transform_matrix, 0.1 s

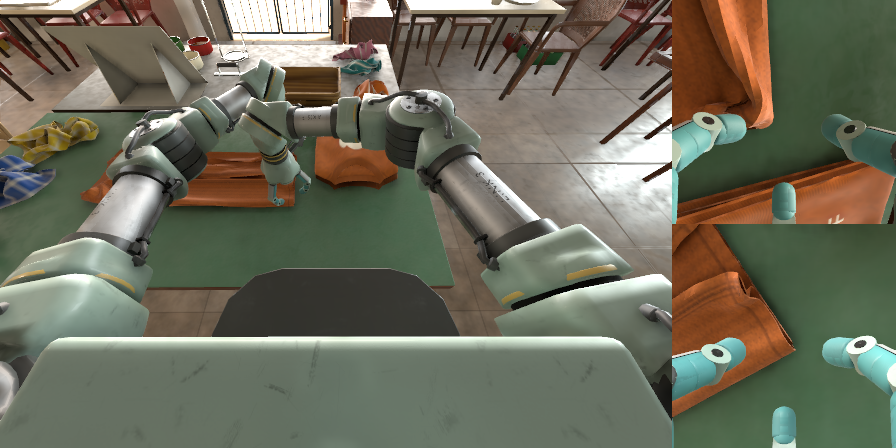R 519 138 872, 14 0 -99, -85 -51 -12, 60, tips 0 -38 147, 33 19 147, -33 19 147. L 737 160 882, 37 0 -93, 80 50 32, 59, tips 0 37 147, 33 -19 147, -33 -19 147. Base. Head 0 58. Camera 96 2 1372, 53 0 -85, 0 -100 0
right matrix: 0.501 -0.854 0.141 0.519 -0.862 -0.506 -0.004 0.138 0.075 -0.120 -0.990 0.872; gripper: 0.060; thumb: 0.000 -0.038 0.147; index: 0.033 0.019 0.147; middle: -0.033 0.019 0.147
left matrix: -0.468 0.801 0.374 0.737 0.864 0.504 0.003 0.160 -0.187 0.325 -0.927 0.882; gripper: 0.059; thumb: 0.000 0.037 0.147; index: 0.033 -0.019 0.147; middle: -0.033 -0.019 0.147
base: 0.000 0.000 0.000
head: -0.001 1.012

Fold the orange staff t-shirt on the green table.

right matrix: 0.501 -0.854 0.141 0.520 -0.862 -0.506 -0.004 0.139 0.075 -0.120 -0.990 0.851; gripper: 0.050; thumb: 0.000 -0.034 0.146; index: 0.030 0.017 0.146; middle: -0.029 0.017 0.146
left matrix: -0.468 0.801 0.374 0.739 0.864 0.504 0.003 0.160 -0.186 0.324 -0.927 0.865; gripper: 0.049; thumb: 0.000 0.033 0.146; index: 0.028 -0.016 0.146; middle: -0.028 -0.016 0.146
head: -0.003 1.010
